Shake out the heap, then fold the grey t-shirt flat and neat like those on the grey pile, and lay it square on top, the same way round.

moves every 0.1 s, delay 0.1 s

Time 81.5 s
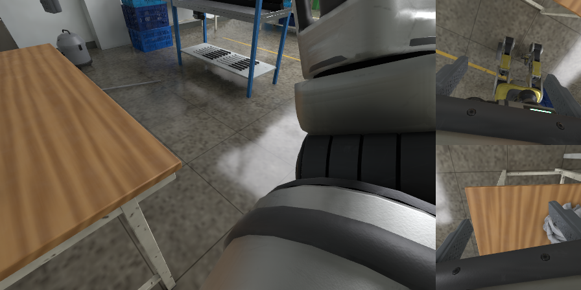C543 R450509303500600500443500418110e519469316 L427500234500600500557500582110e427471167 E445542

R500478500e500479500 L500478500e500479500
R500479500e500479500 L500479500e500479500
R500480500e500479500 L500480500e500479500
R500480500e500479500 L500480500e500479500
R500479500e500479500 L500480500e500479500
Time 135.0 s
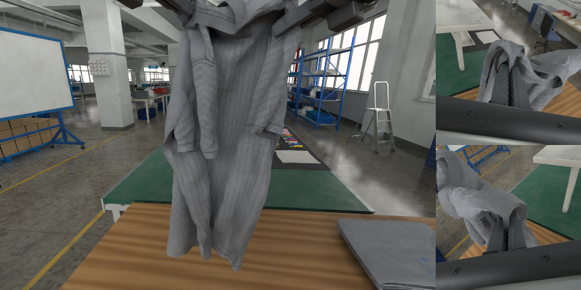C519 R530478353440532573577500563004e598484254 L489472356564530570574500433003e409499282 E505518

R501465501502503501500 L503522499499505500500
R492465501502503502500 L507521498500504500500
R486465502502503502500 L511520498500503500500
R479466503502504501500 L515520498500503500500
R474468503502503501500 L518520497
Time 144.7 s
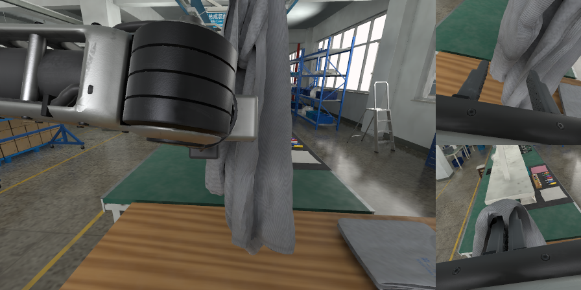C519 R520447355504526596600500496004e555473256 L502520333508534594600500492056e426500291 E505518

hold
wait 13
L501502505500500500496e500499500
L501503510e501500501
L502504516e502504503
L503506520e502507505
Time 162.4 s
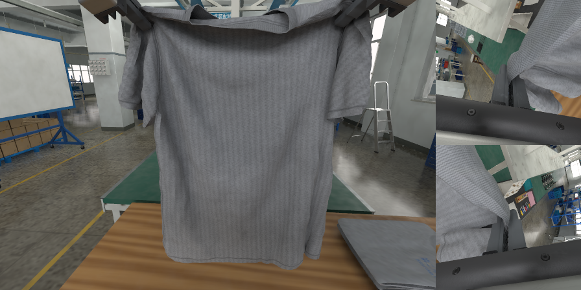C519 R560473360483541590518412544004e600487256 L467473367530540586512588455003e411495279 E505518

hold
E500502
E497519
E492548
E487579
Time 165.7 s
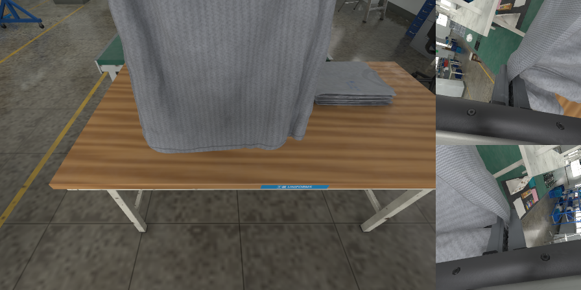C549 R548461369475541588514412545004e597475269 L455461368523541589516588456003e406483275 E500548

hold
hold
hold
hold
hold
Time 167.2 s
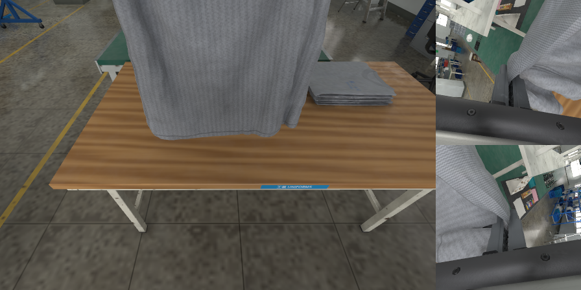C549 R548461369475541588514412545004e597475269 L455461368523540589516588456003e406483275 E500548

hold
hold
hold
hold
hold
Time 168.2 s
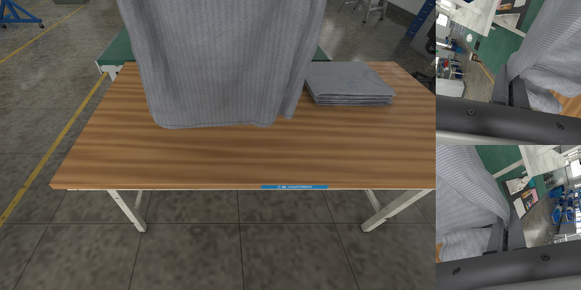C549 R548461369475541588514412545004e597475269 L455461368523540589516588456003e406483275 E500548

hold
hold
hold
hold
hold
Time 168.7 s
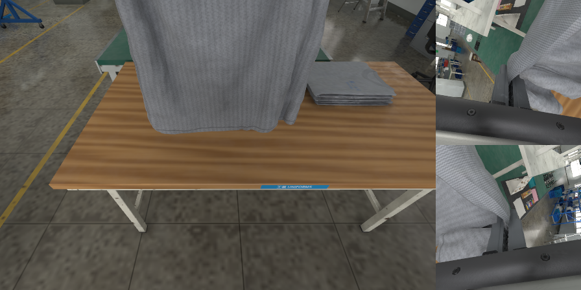C549 R548461369475541588514412545004e597475269 L455461368523540589516588456003e406483275 E500548

hold
hold
hold
hold
hold
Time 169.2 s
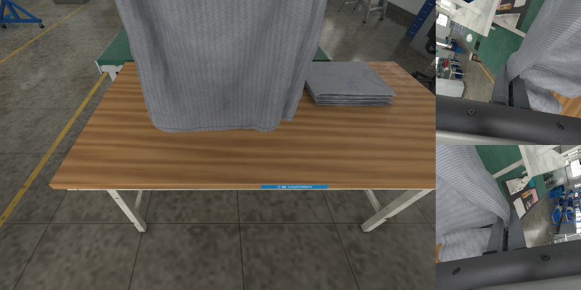C549 R548461369475541588514412545004e597475269 L455461368523540589516588456003e406483275 E500548

hold
hold
hold
hold
R499500490498501501500 L499501490498499499500
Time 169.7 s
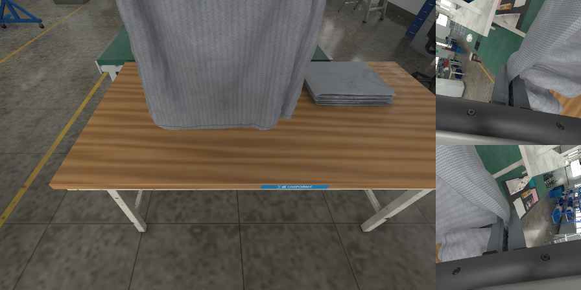C549 R548461369475541588514412545004e597475269 L455461368523540589516588456003e406483275 E500548

R498501478495501503500 L498501478495499497500
R496502465492502505500 L496501464492498495500
R495503458490503506500 L496504457490497493500
R495506457489503507500 L496506456489497493500e487498482
R496507460488503507500e510502488 L496507459488497493500e489498483
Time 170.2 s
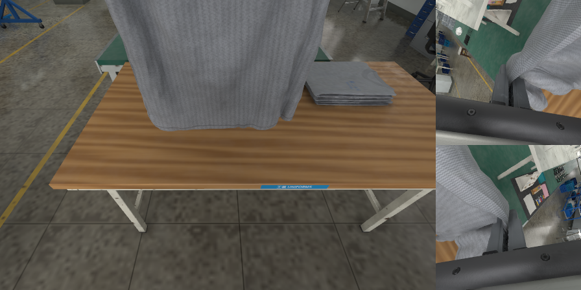C549 R546462353475549583523420555004e602474261 L453463352523549584525581446003e400483268 E500548

R497508464488503507500e509504494 L497508464488497493500e491499487
R497509469489504507500e508506499 L499509469488497493500e493500490
R498511475489505506500 L499510475488496493500
R499512480488505505500e502503501 L499512479489495494500
R499516482488506505500e503504503 L500516482489494496500
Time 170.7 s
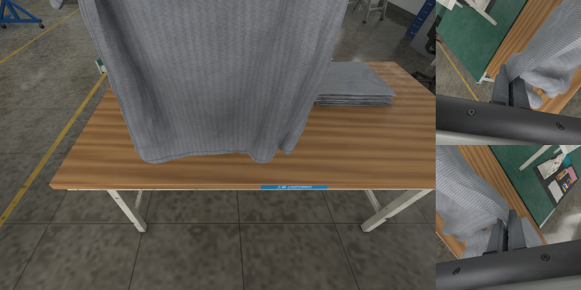C549 R545467337474561575535434566004e605476259 L452467336525561575537566434003e397483263 E500548

R500521483488507504500e504505502 L500521483488493496500
R500526484489507503500e505505499 L501526484488493496500
R500530485489507503500e506505498 L500530485489493496500
R500533486488507504500e507506498 L500533486489493497500
R500535487488507504500e508507499 L500535487488493497500
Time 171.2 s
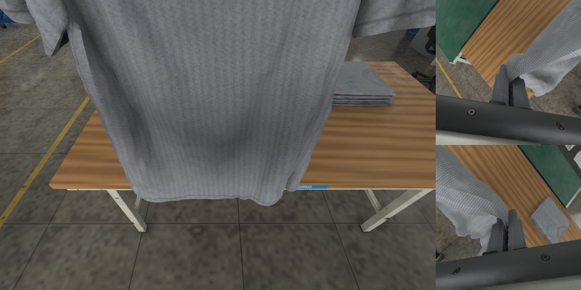C549 R545481328478575562549454574004e608479259 L452481326521575563552546428003e394486261 E500548

R500537488488507503500e507508500 L501537489488493496500
R500538490488507503500e507508501 L501538490488493496500
R499538492488507504500 L500538491488493496500
R500537493489507504500 L500537493489493497500
R500536495491506503500 L501536495491494497500
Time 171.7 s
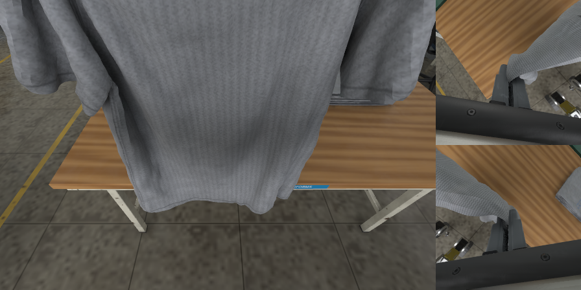C549 R545501322480586548562473574004e612483260 L453501321519585548564527428003e390491261 E500548

R500534497494506503500 L501534497493494497500
R500534498496505502500 L500534498496495497500e492511497
R499533499497505502500 L500534499498495498500e492511495
R499533499498505502500e506509499 L500533499499495498500e493512497
R500534499499505502500e506509499 L500534499498495498500e493513498
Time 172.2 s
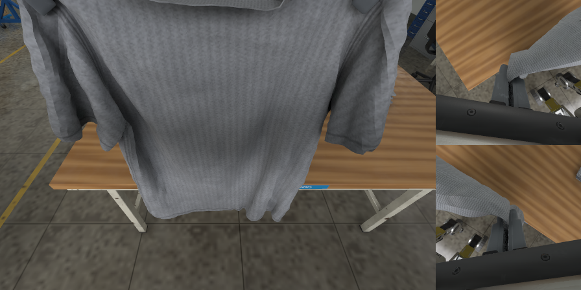C549 R545519321480589541570483569004e615489261 L453520320518589542572517433003e386498260 E500548

R500534499499504502500e507510501 L500534499498496498500
R500535499498504502500e506510503 L500535499498495498500
R500536499498505502500e505510503 L501535499499495498500
R500536499498505502500e504510503 L500536499499495498500
R500536499498505502500e503510505 L500536499498496498500
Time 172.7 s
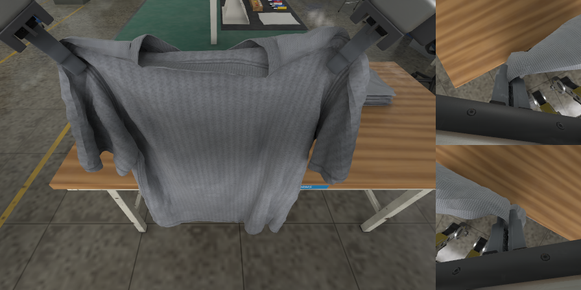C549 R545539320481589541576487564004e618494263 L453539319518589541578513439003e383504260 E500548

R500536499499505502500e503510506 L500536499498495498500
R500537499499505502500e502510506 L500537499499495498500
R500538499498505502500e502510507 L500538499499495498500
R500538499498505502500e500511509 L500538500498495498500
R500538500499505502500e500511510 L500538500498495498500
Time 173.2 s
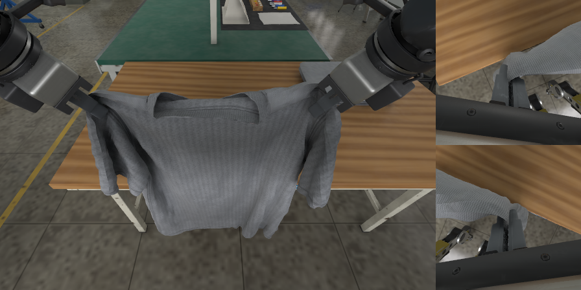C549 R545559320481590540582492557004e619500267 L453559319517590540584508446003e381511261 E500548

R500539500499505502500e500515512 L500539499499496498500
R500539499498504502500e501521513 L500539499499496498500
R500539499498505502500e500522513 L500540500499495498500
R501540500499505502500e499524512 L500540500498495498500
R500541500499505502500e501527511 L499540499498495498500
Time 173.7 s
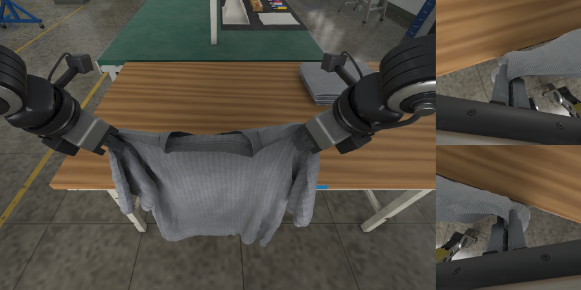C549 R544580320482590538587497550004e618510274 L453580319517590539588504453003e381517264 E500548

R500539500499505502500 L499539499499495498500
R500532500499504502500 L500533500499496499500
R500523499499503501500 L500524500499497499500
R501512499 L500512500
hold
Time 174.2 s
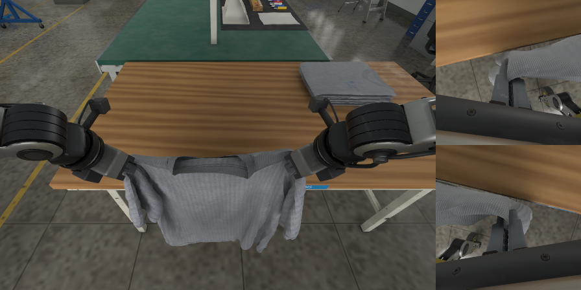C549 R544597320482591538590500544004e617519278 L453598318517591538591500459003e383523268 E500548

R500500500
hold
hold
hold
hold
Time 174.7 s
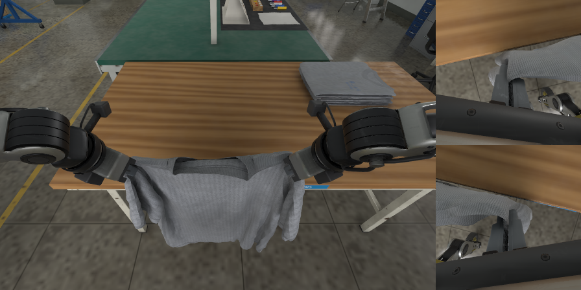C549 R544598320482591538590500543004e617519278 L453598319517591538591500459003e383523268 E500548

hold
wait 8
R500502500 L500502500
R500508500e500507499 L500509500e500508499
R500517500e500516499 L500517500e499517499
R500523500e501523499 L500523500e499524499
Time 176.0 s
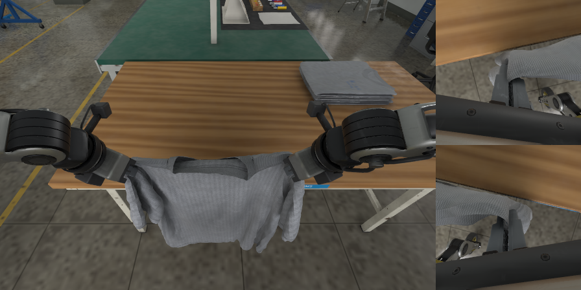C549 R544598320482591538590500543004e617519278 L453598319517591538591500459003e383523268 E500548

R500526500e500525500 L500526500e500525500
R500528500e500526501 L500528500e500525500
R500526500e500525500 L500526500e500524500
R500520500e501522499 L500520500e499522499
R500512500e502515497 L500512500e499517497
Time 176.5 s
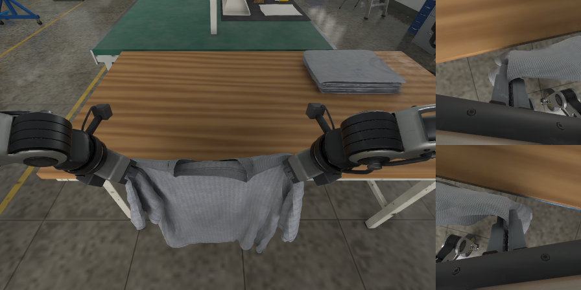C549 R544599320482591538590500544004e617520278 L453599319517591538591500459003e383523269 E500548

Le500508499
hold
hold
hold
hold
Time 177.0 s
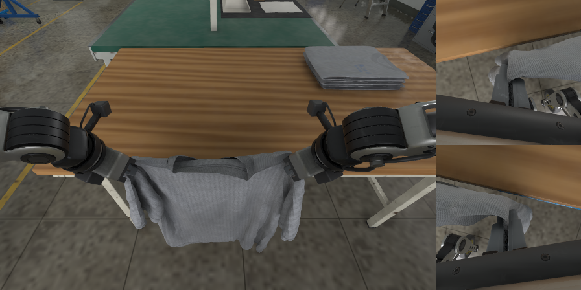C549 R544598320482591538590500544004e617519278 L453598319517591538591500459003e383523268 E500548

hold
R500500506501500501500 L500500506501500499500
R500501514502500502500 L499501513502500499500
R501501523503500502500 L499501521503500498500
R501501528504500502500 L499501528505499498500
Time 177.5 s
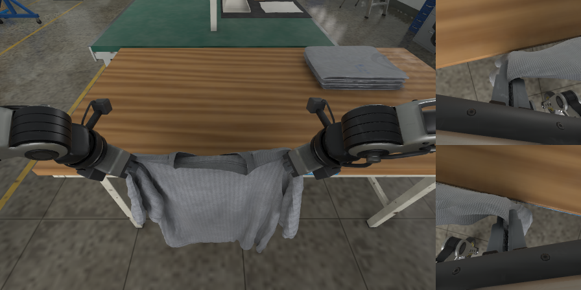C549 R544598325480589540590500544004e617519279 L453598324518590541591500459003e383523270 E500548

R500501530505501502500 L500501531505499497500
R500501531505500502500 L500501531505500497500
R500500531505500503500e494501507 L499500530505500498500e507498510
R500499531505501503500 L499499531505500498500
R500499531505501502500 L499499531505499498500
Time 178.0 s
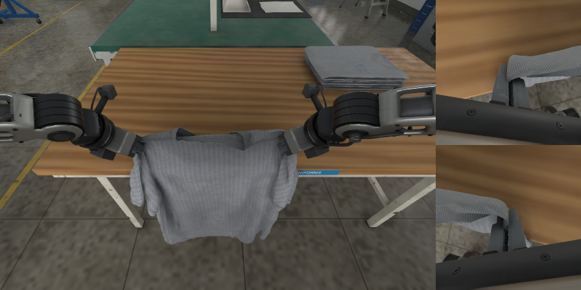C549 R544598342477585548590501543004e613521283 L453598340522585548591500459003e387523275 E500548

R500499531504501502500 L499500530504498498500
R500499531504501502500 L499499531504498498500
R501499530504502502500e491501509 L500498531504499498500
R501499531504502502500e488499511 L499498531504499498500
R500498531504502501500e488501511 L499498531504499499500
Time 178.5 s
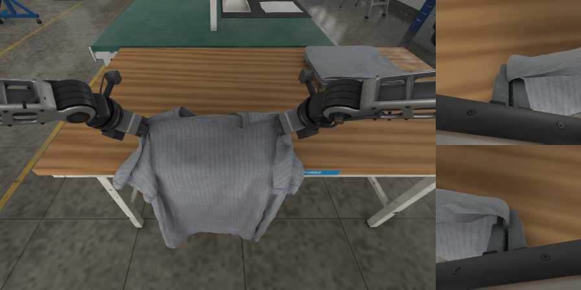C549 R544598358475580554591501542004e608521288 L452598357524580555592499461003e392525281 E500548

R500498531504502501500 L499498531504498499500
R500499530504501502500 L499498530504498498500
R500498531504501502500 L499498530504498498500e513502513
R501498530504502502500 L499498530504499498500e515500514
R501498524 L500499525503499499500e512500510
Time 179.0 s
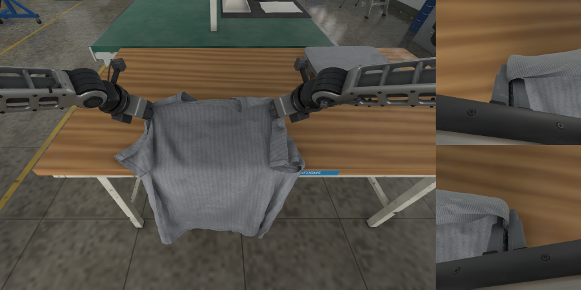C549 R544597375474576560592500539004e602524293 L452597373525576560593499463003e398526288 E500548

R500499517502501501500 L500498517503499499500e506503505
R500497510 L499497509
hold
hold
hold
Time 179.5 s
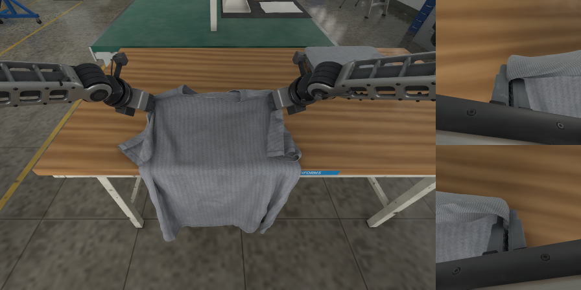C549 R544597379474574561592500539004e599524295 L452597378525574563593500464003e400526290 E500548

hold
hold
hold
hold
hold
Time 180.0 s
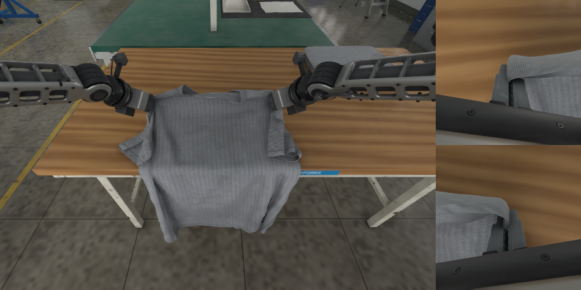C549 R544597379474574561592500539004e599524295 L452596378525574563593500464003e400526290 E500548

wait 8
B501500500
B507500500
B518500500
B531500500
L500502502 B543500500
B553500500
